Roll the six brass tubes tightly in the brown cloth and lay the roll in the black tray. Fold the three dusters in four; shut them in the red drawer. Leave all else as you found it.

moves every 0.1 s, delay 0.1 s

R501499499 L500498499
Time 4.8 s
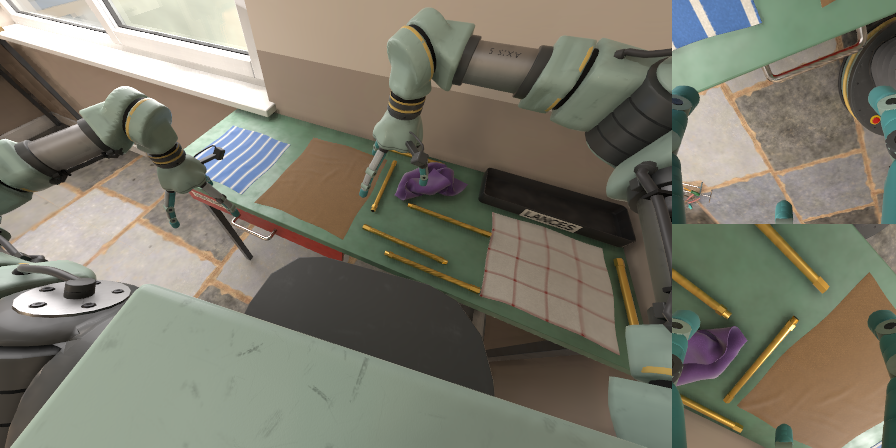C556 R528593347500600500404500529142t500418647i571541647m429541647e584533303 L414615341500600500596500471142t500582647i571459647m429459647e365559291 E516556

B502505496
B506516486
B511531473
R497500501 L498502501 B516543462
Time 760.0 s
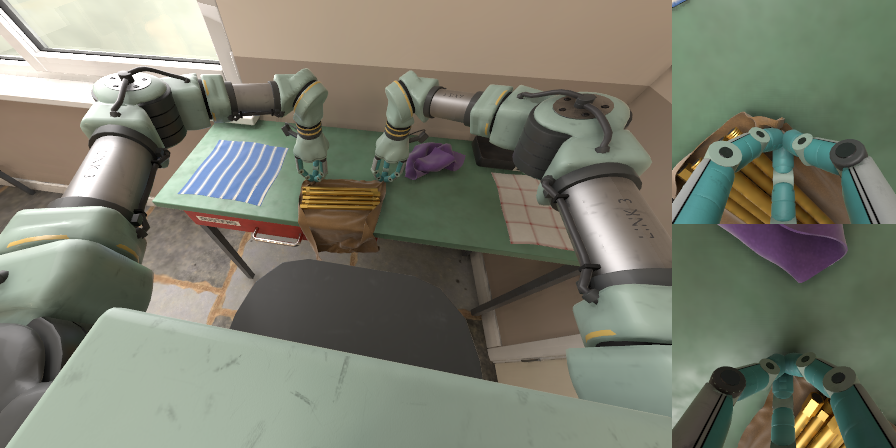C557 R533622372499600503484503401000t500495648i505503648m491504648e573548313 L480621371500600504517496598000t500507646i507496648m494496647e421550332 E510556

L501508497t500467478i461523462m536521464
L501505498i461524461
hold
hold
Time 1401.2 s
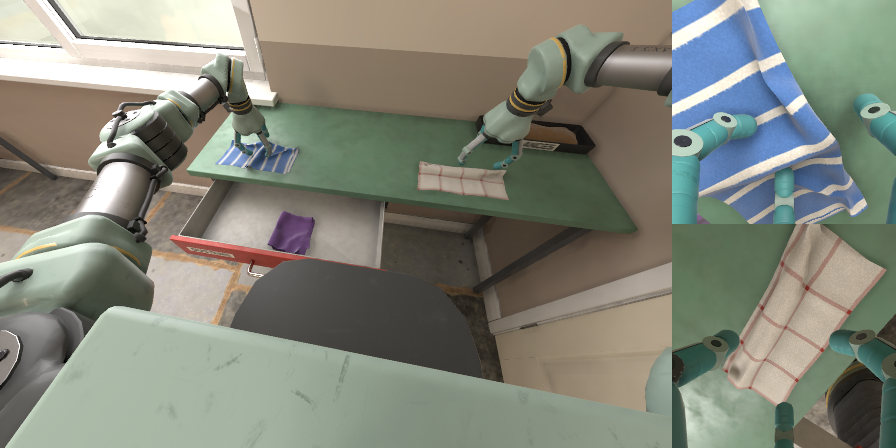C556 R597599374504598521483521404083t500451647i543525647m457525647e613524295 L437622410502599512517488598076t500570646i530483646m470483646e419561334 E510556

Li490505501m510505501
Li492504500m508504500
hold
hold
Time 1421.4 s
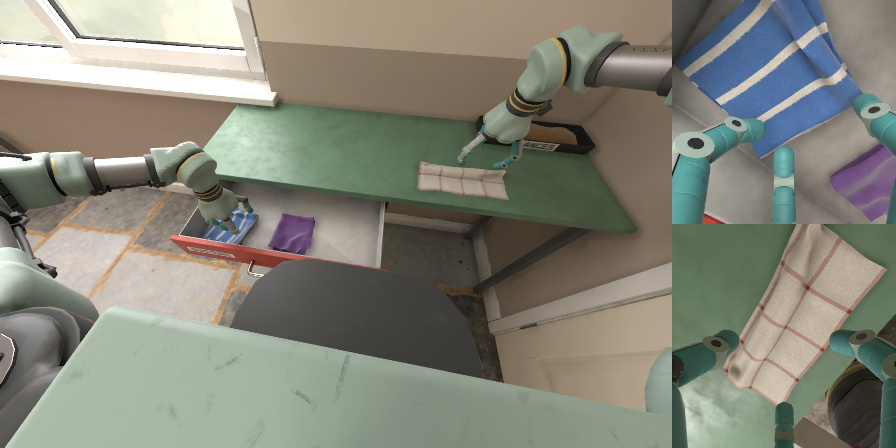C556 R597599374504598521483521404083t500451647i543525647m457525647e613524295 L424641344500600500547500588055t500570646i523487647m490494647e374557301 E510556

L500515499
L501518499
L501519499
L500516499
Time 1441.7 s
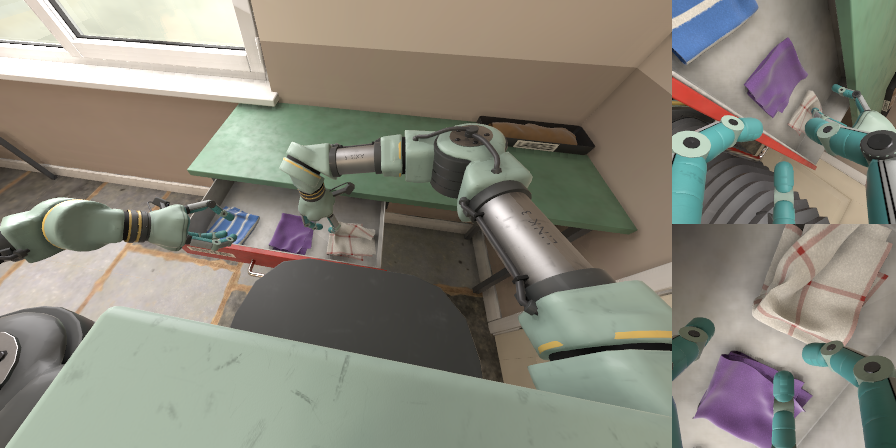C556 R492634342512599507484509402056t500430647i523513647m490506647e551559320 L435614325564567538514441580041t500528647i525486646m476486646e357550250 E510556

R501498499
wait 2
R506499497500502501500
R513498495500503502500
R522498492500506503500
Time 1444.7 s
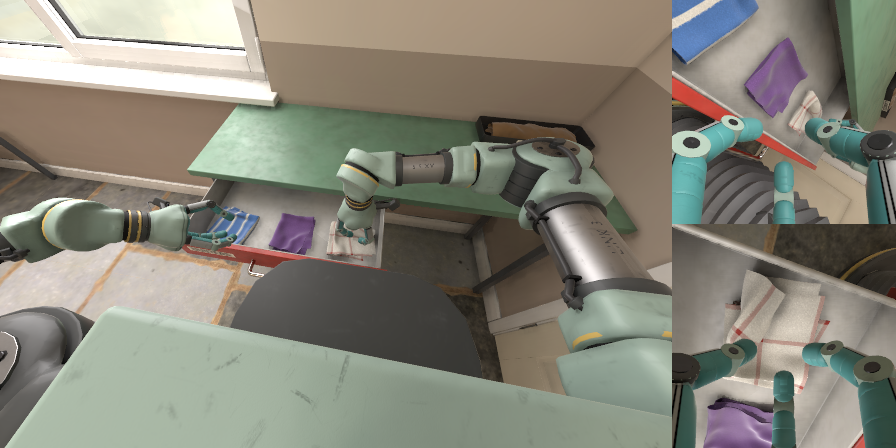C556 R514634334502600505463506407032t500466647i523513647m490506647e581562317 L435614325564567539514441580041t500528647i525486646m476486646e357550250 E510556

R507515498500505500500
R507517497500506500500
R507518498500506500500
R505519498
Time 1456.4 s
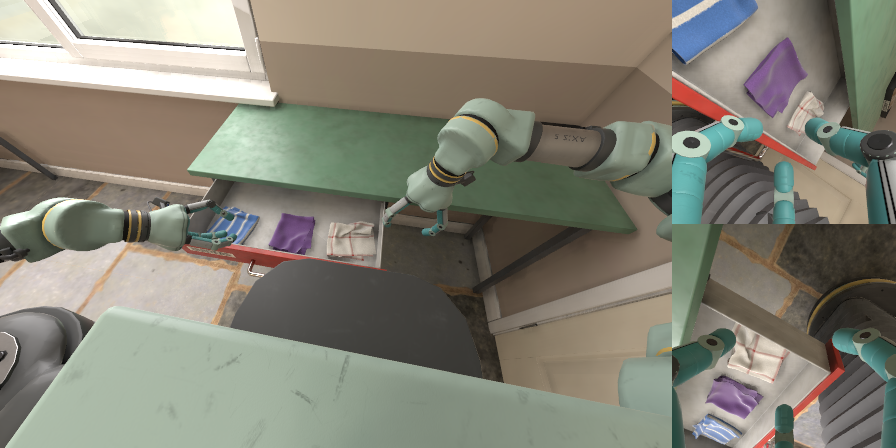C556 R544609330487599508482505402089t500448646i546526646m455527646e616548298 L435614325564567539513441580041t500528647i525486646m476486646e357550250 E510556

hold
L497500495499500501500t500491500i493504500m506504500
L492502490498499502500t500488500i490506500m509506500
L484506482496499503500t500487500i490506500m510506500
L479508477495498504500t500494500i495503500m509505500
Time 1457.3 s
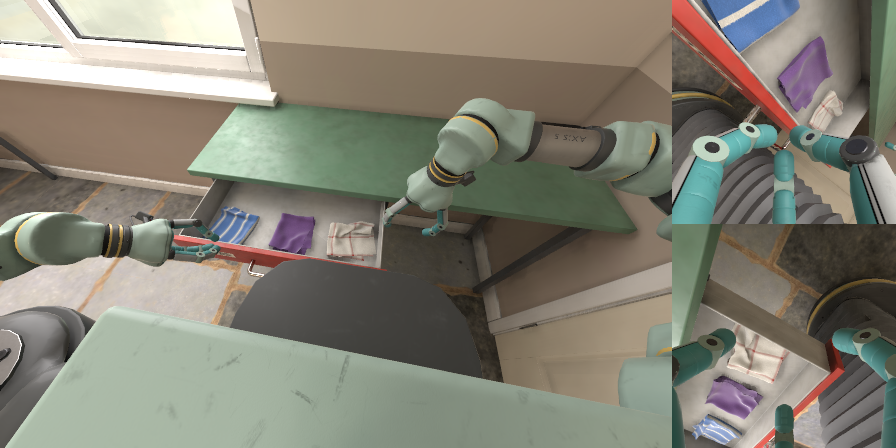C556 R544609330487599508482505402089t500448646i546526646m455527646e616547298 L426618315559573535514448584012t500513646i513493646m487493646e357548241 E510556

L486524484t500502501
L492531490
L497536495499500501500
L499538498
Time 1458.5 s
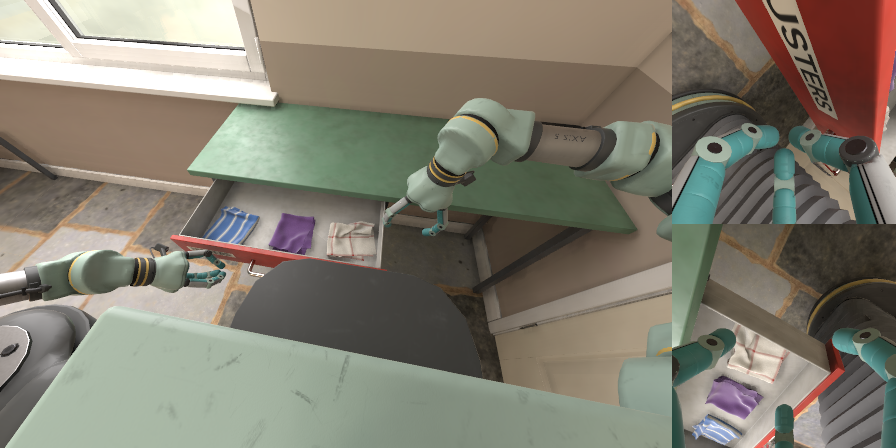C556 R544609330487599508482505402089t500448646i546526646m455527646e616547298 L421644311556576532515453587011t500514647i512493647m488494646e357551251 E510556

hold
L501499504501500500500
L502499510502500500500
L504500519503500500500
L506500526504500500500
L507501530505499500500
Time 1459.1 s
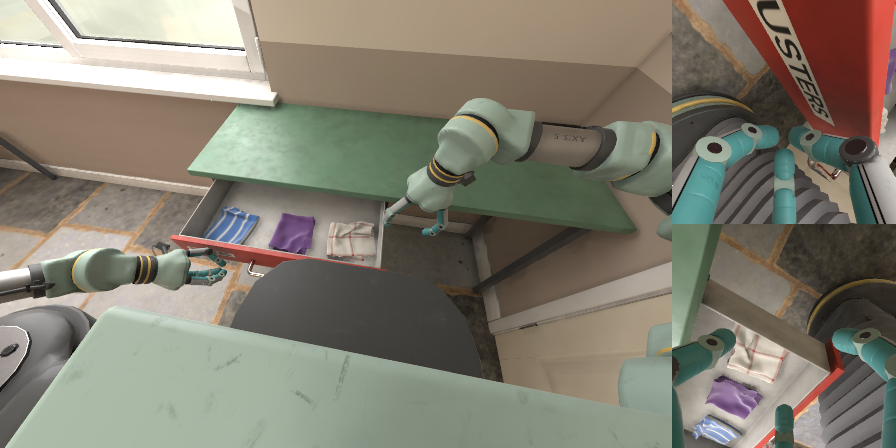C556 R544609330487599508482505402089t500448646i546526646m455527646e616547298 L422645313556576533515452586011t500514647i512493647m488493646e357552253 E510556

L507501532506499500500
L506501534506499500500
L506501534506499500500t500502500
L506502535505500501500
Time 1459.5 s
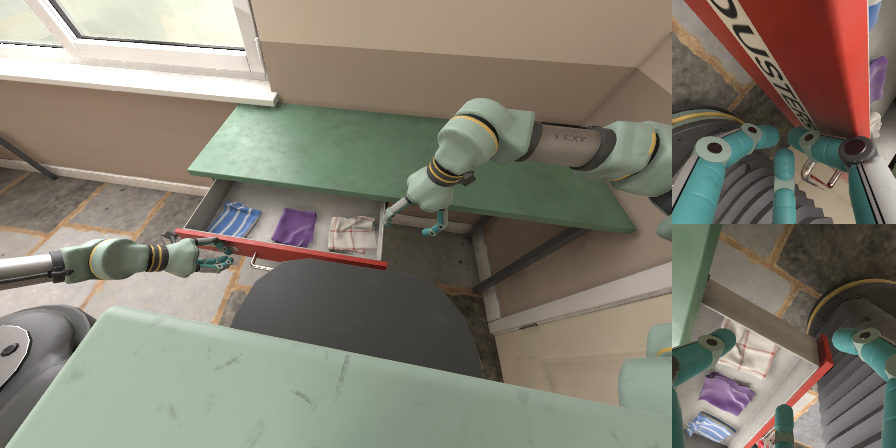C556 R544609330487599508482505402089t500448646i546526646m455527646e616547298 L424645323556574538514447583010t500513646i512493647m488494646e358553261 E510556

L507502534505499501500t500502501
L507502534506499501500t500502501
L507502533507499500500
L507503533508499500500
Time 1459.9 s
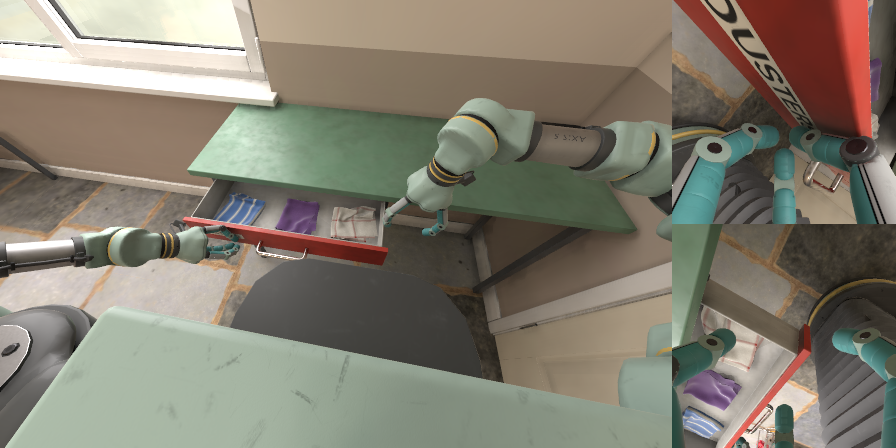C556 R544609330487599508482505402089t500448646i546526646m455527646e616547298 L425646334555572543514442580011t500514647i512493647m488494646e360555269 E510556

L507503533509499499500
L507504533510499499500e510512524
L507505534512499500500e510516523
L507505533513499500500e510516522
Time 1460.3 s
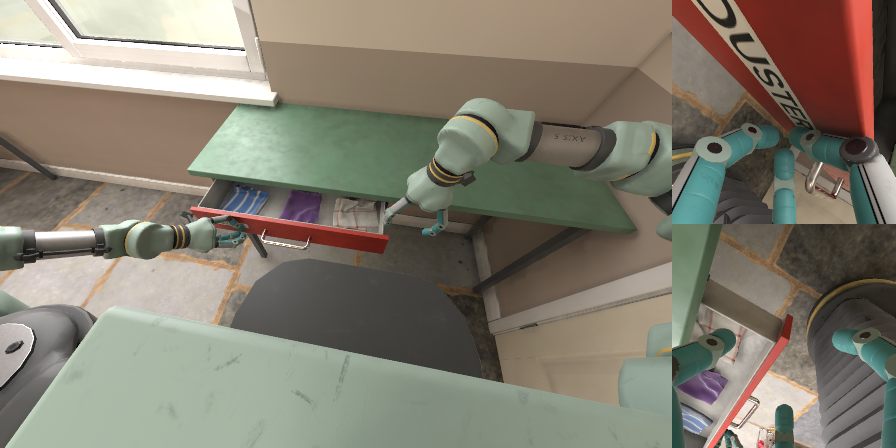C556 R544609330487599508482505402089t500448646i546526646m455527646e616547298 L427647344556567550512434574011t500513646i512493647m488494646e362558277 E510556

L506505533513498500500
L506505533513498499500t500504502
L506505533512498499500t500505502
L507505533512499499500
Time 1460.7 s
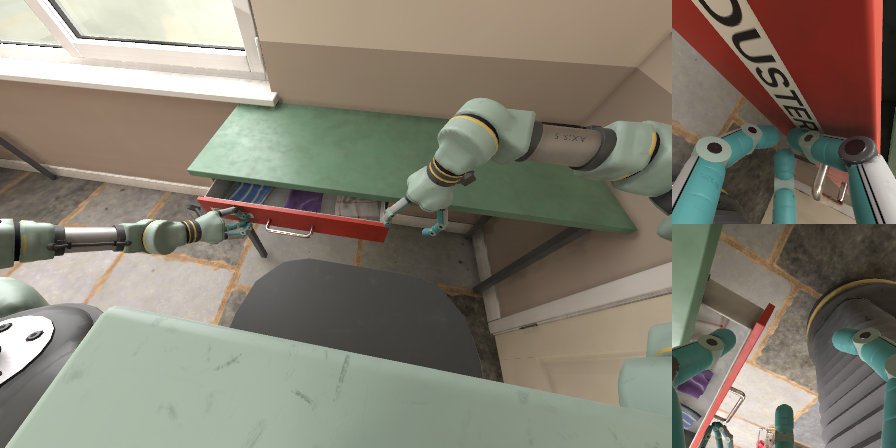C556 R544609330487599508482505402089t500448646i546526646m455527646e616547298 L429649355555559559511425565010t500512646i512493647m488494646e365562283 E510556

L507504533511499499500t500505502
L507504533510499500500t500505502
L506503532507499500500
L506502528t500505502
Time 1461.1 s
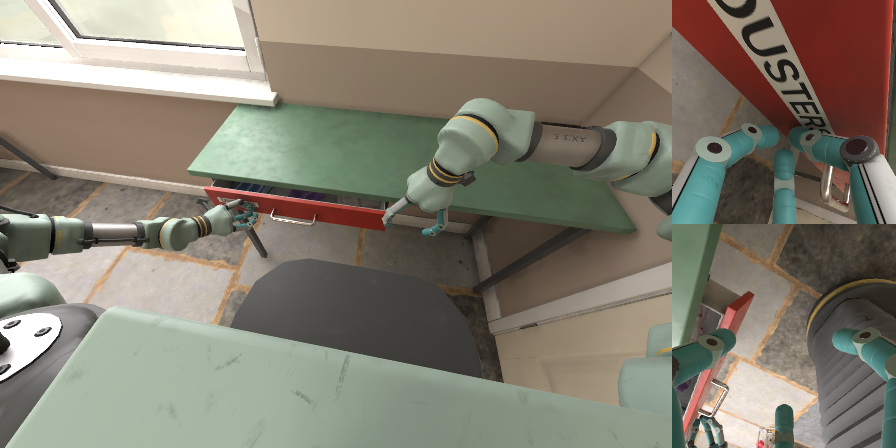C556 R544609330487599508482505402089t500448646i546526646m455527646e616547298 L431650365555551566509417555011t500513646i512493647m488493646e369568290 E510556

L504501523502499500500
L503500515t500504502
hold
hold
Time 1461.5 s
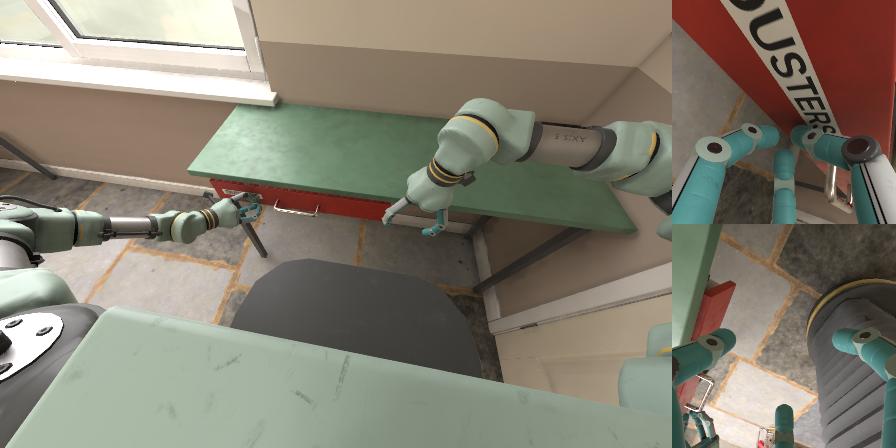C556 R544609330487599508482505402089t500448646i546526646m455527646e616547298 L432651373555548569509415552012t500516647i512493647m488494646e372571294 E510556

Lt500501501
hold
Lt500501501
L501498500
L501498502t500501500
L501498504
L502499505t500501500
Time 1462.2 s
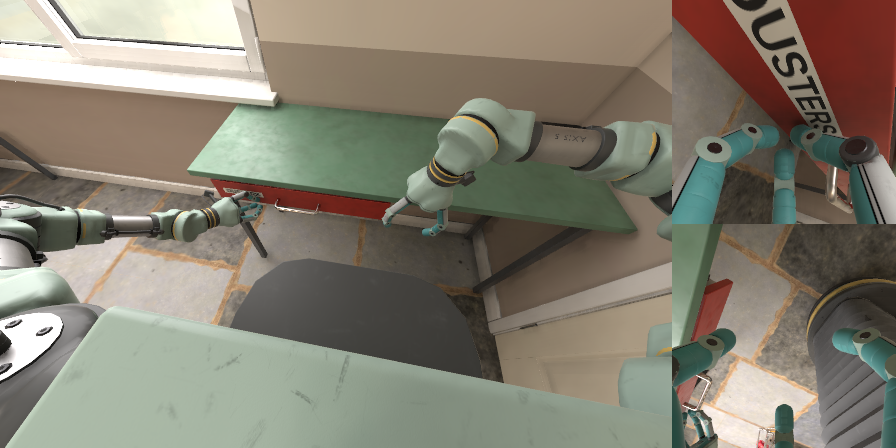C556 R544609330487599508482505402089t500448646i546526646m455527646e616547298 L432651374555548569509415552012t500515647i512493647m488494646e373571295 E510556

L502499505
L502499505t500502501
L502499506
L502498506
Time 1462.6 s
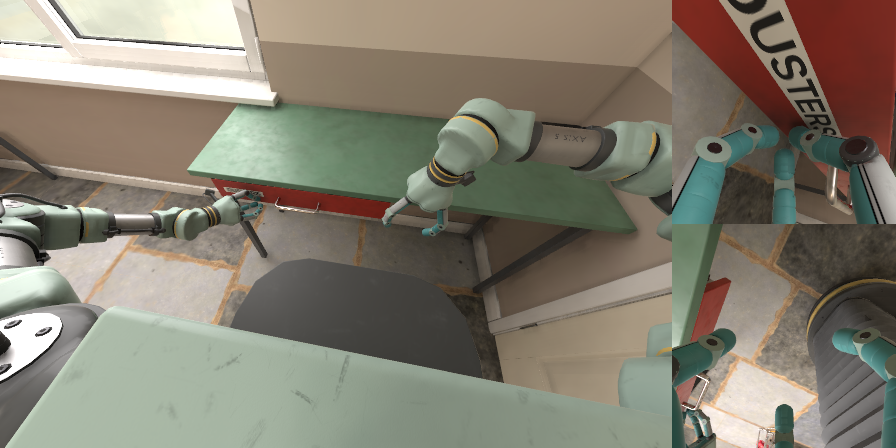C556 R544609330487599508482505402089t500448646i546526646m455527646e616547298 L432651375555548569509415552011t500513646i512493647m488494646e373571295 E510556

L502499505
hold
Lt500503501
hold
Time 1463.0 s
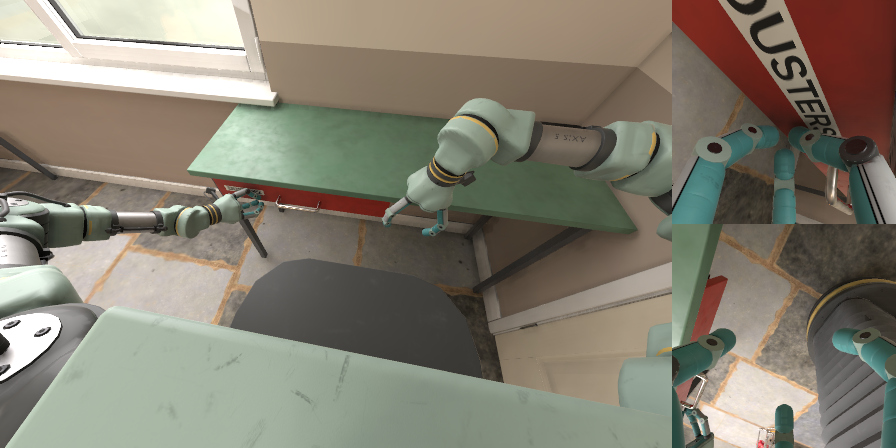C556 R544609330487599508482505402089t500448646i546526646m455527646e616547298 L433651377555548569509415552011t500513646i512493647m488494646e374571296 E510556

L501498500
Lt500503502
hold
L501498501
Lt500504501
L501498502
L502499503
Lt500504502
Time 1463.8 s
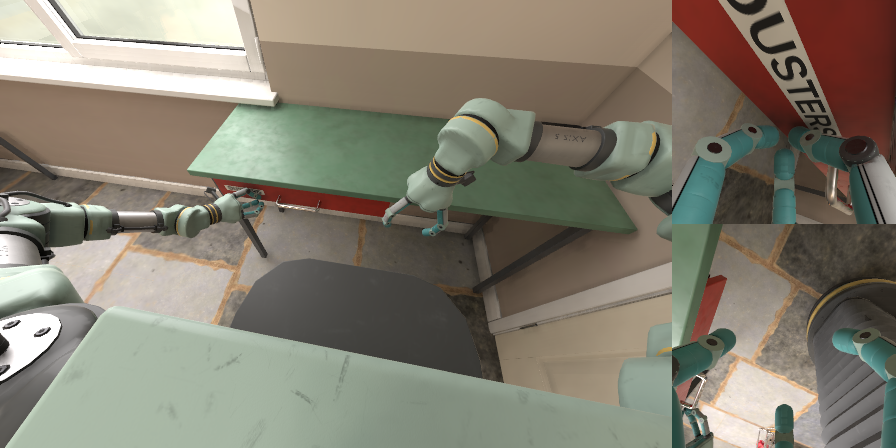C556 R544609330487599508482505402089t500448646i546526646m455527646e616547298 L433651377555548569509415552011t500513646i512493647m488494646e374571297 E510556

hold
Lt500506503
L501499501
hold
Lt500507503
L500498499t500517503i507495500m492495501e502498504
L500498494t500528502i515491500m485491501
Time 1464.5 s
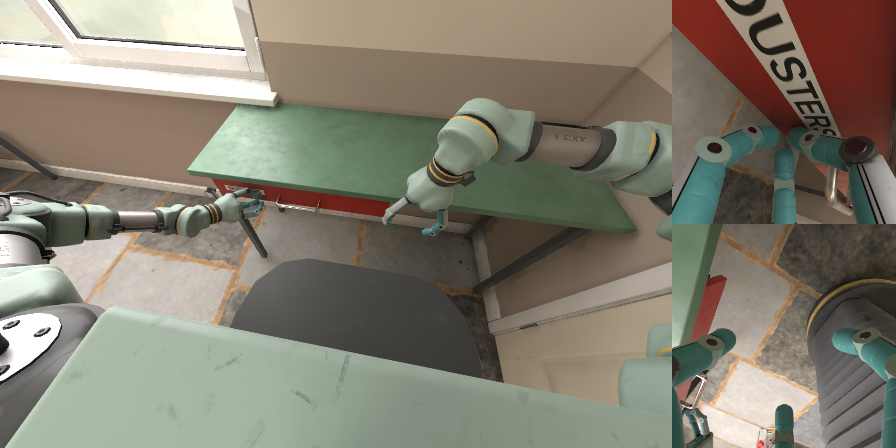C556 R544609330487599508482505402089t500448646i546526646m455527646e616547298 L433651378555548569509415552010t500512646i512493647m488494646e374571297 E510556

L498496487t500538500i521488500m479488500
L497494480501500500500t500546497i524486500m476486500
L496493474t500547496i522488500m478487500
L496493471t500535496
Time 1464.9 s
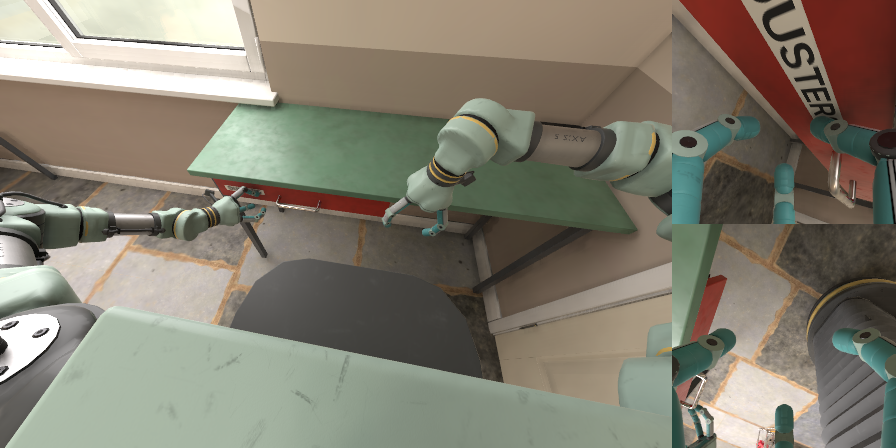C556 R544609330487599508482505402089t500448646i546526646m455527646e616547298 L432652374554548569509415553057t500540645i531482647m469482647e373570295 E510556

L495493469499500500500t500520497
L494491468497501500500t500494503i503498500
L494487470496501500500t500482505
L494482472493501500500t500481505
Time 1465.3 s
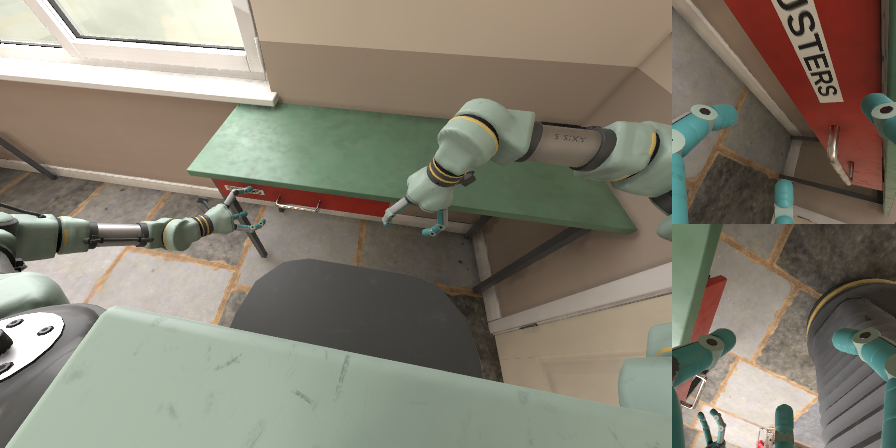C556 R544609330487599508482505402089t500448646i546526646m455527646e616547298 L430650365554548568509416553101t500572642i545475647m455474647e369568289 E510556

L495479474492501500500t500488502
L495476475490502500500
L495476475490502501500
L495475476490502501500t500499500
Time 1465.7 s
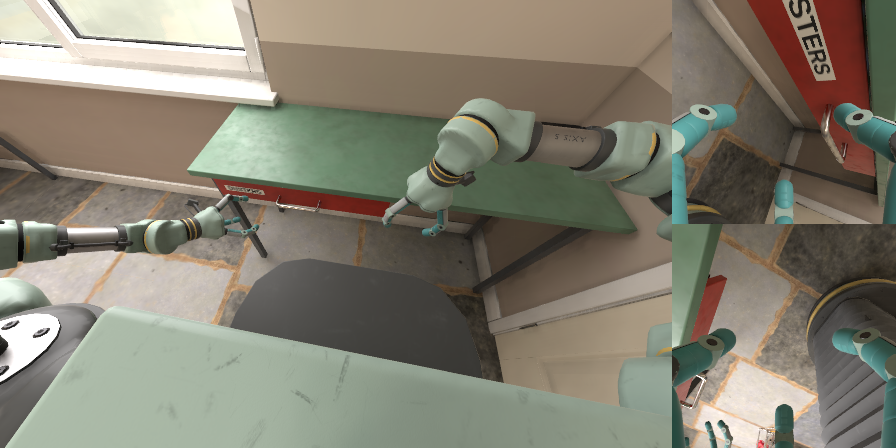C556 R544609330487599508482505402089t500448646i546526646m455527646e616547298 L428645357555554564510420559089t500553647i545474647m455474647e364562281 E510556

L494475476490501501500
L495475476489501501500
L496477478490502500500
L497480481492502500500
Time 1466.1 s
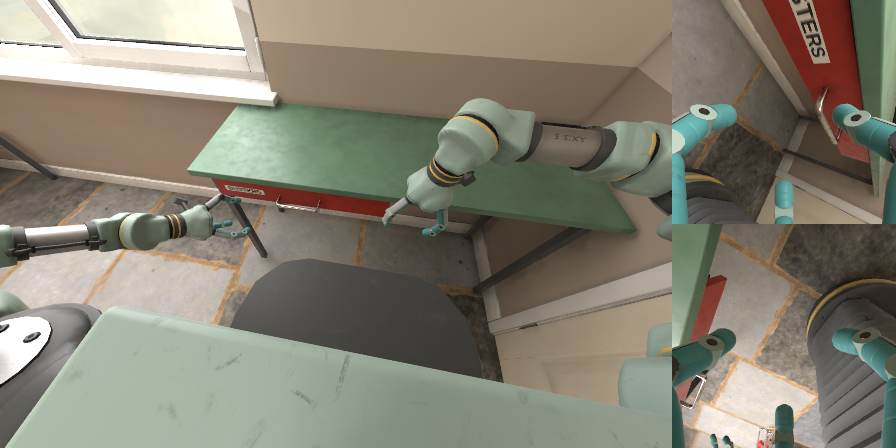C556 R544609330487599508482505402089t500448646i546526646m455527646e616547298 L426638349555561557511427568089t500553647i545474647m454474647e361556272 E510556

L499486486494502500500
L500491492497501500500
hold
hold
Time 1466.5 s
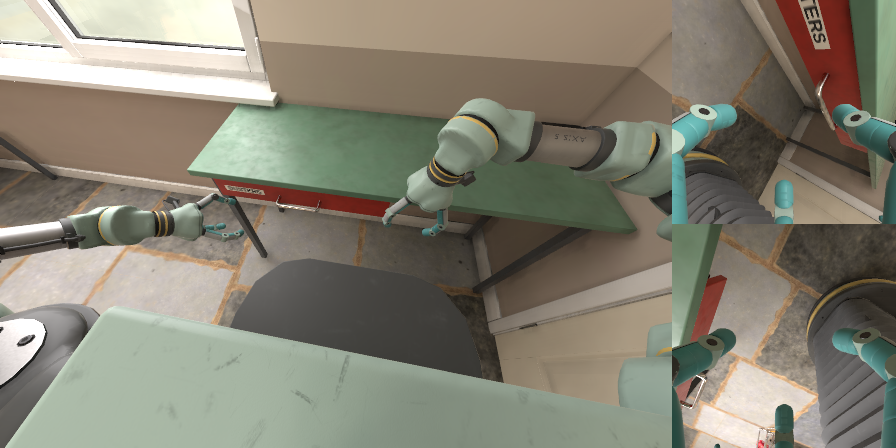C556 R544609330487599508482505402089t500448646i546526646m455527646e616547298 L424633345556565551513433573089t500553647i545474647m454474647e359553267 E510556

hold
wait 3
L502498499
hold
hold
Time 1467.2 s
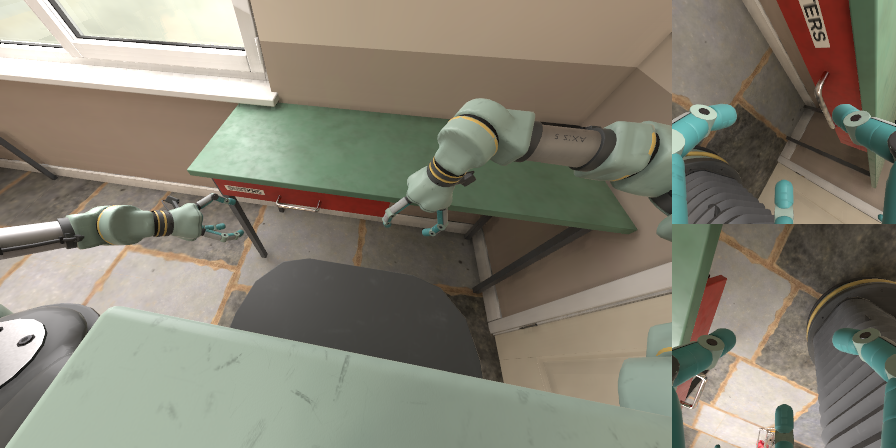C556 R544609330487599508482505402089t500448646i546526646m455527646e616547298 L425633344556565550512433573089t500553647i545474647m454474647e359553267 E510556

hold
hold
hold
hold
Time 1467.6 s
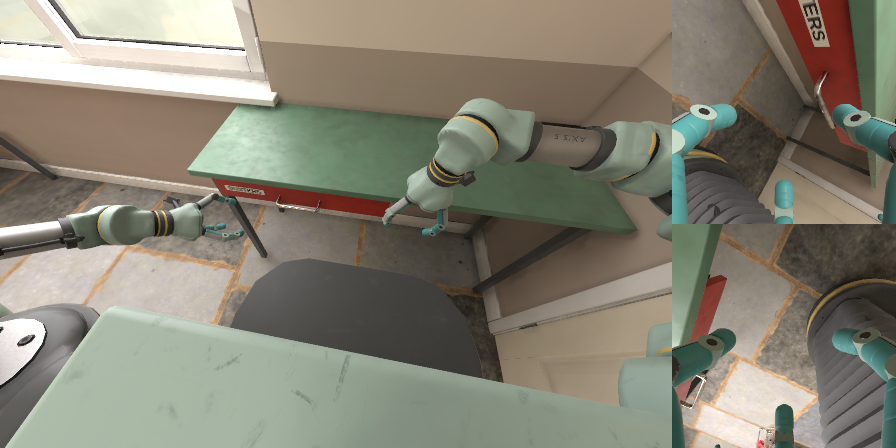C556 R544609330487599508482505402089t500448646i546526646m455527646e616547298 L425633344556565550512433573089t500553647i545474647m454474647e359553267 E510556

hold
hold
hold
hold
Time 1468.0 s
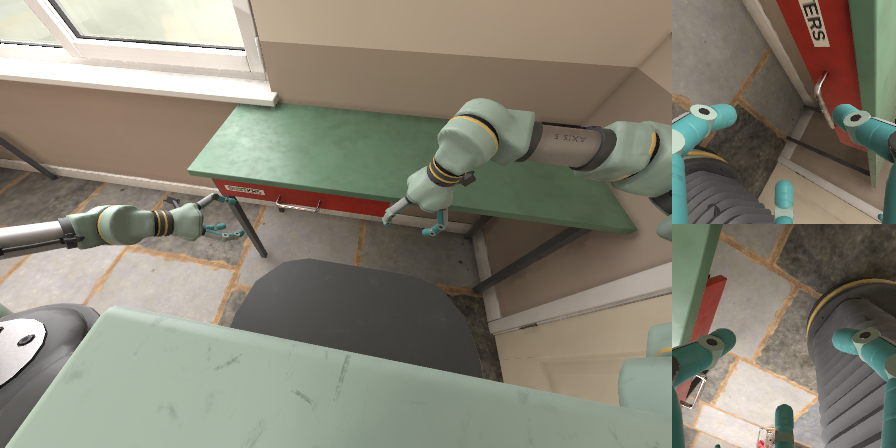C556 R544609330487599508482505402089t500448646i546526646m455527646e616547298 L425633344556565550512433573089t500553647i545474647m454474647e359553267 E510556

done
